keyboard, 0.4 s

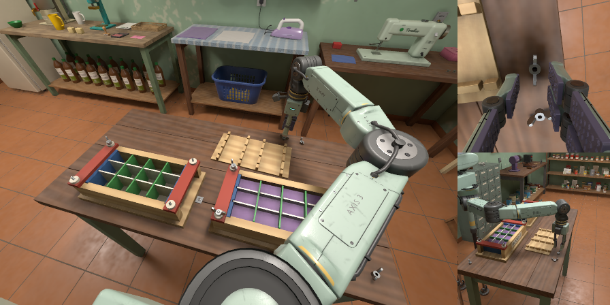R 242 485 580, 0 100 0, 44 0 90, 30. Base. Camera 548, 0 74 68, 100 0 0

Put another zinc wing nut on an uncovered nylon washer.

> f36 w1
